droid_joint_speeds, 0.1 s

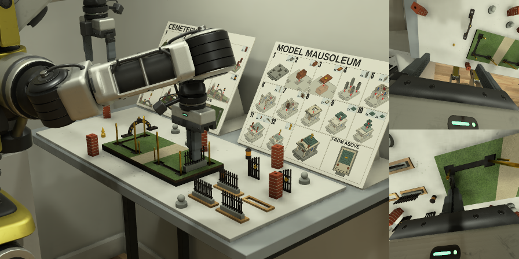R joints 111 41 -121 110 -80 70 63, 414 -172 62, 0 0 -100, -1 100 0, 2. L joints 120 52 -98 107 112 -99 56, 400 220 231, 0 0 -100, 0 -100 0, 110. Torso joints 398. Base. Camera -445 -1271 618, 58 74 -33, 78 -63 -3

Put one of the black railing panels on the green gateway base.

[-0.04, -0.02, -0.01, 0.00, -0.04, -0.03, 0.02, 1.00, 0.00, 0.00, 0.00, 0.00, 0.00, 0.00, 0.00, 0.00, 0.000, 0.000, 0.000, 0.00]
